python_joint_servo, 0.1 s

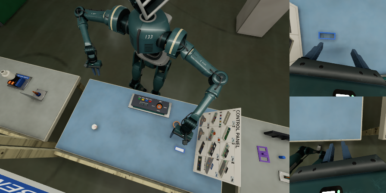R joints 48 82 -70 131 -118 60 27, 367 -294 925, 31 14 -94, 44 -90 0, 24. L joints 59 77 -75 85 -100 52 12, 495 509 906, 38 1 -92, 4 -100 0, 90. Torso joints 450. Base. Camera 679 382 1873, -33 -22 -92, -51 86 -2
right.servo_j([0.846, 1.437, -1.220, 2.287, -2.051, 1.045, 0.477])
right.gripper.move(0.024)
left.servo_j([1.022, 1.344, -1.308, 1.485, -1.752, 0.904, 0.218])
left.gripper.move(0.090)
torso.move(0.450)
base.move(0.000, 0.000, 0.000)

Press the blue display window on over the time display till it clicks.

left.servo_j([1.010, 1.286, -1.303, 1.343, -1.775, 0.885, 0.284])
